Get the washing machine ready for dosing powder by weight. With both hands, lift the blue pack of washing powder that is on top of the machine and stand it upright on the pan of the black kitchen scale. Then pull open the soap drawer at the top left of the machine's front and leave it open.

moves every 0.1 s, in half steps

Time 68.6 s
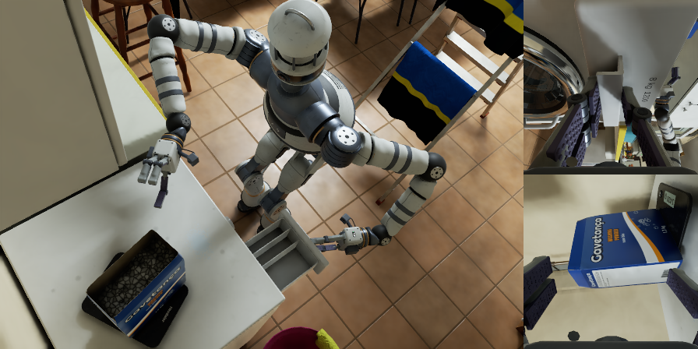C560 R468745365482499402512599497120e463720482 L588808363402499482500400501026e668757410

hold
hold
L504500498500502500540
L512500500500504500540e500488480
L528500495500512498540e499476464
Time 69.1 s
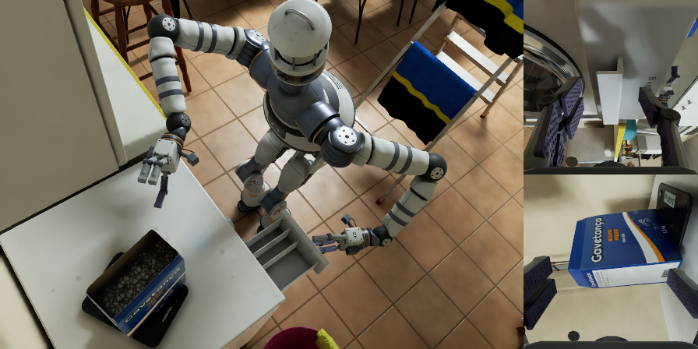C560 R468745365482499402512599497120e463720482 L589808363401500484500400500078e668755408

L544500489500520500540e495478446
L554500481500524500525e491490440
L553500473500526500500e489500444
L549500471500524500500e487508448
L543502471500522502500
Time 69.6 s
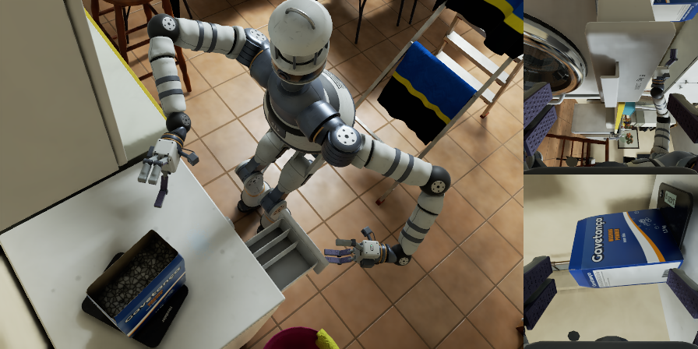C560 R468745365482499402512599496120e463720482 L602807357400501505499400500120e665753394

L533502477500516502500
L522500483500512500500
L510500492500506500500
L504500496
hold
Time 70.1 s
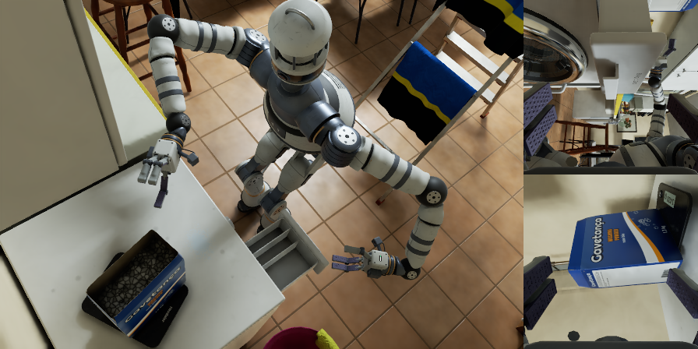C560 R468745365482499402512599497120e463720482 L607808354401500514500400500120e663755388

L500500500500500500500
hold
hold
hold
hold
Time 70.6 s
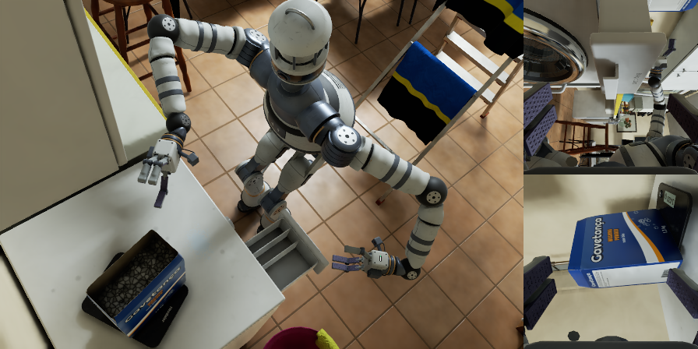C560 R468745365482499402512599497120e463720482 L607808354401500514500400500120e663755388

hold
hold
hold
hold
hold
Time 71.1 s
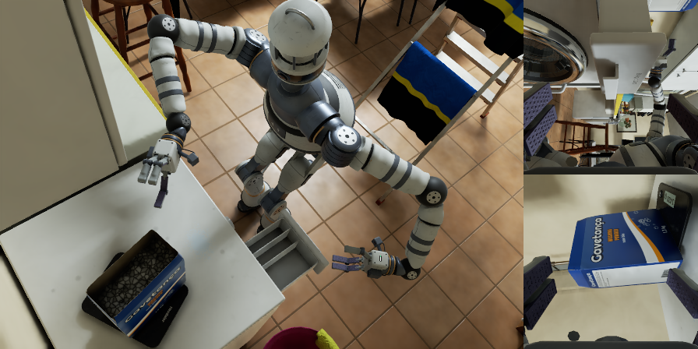C560 R468745365482499402512599497120e463720482 L607808354401500514500400500120e663755388

done
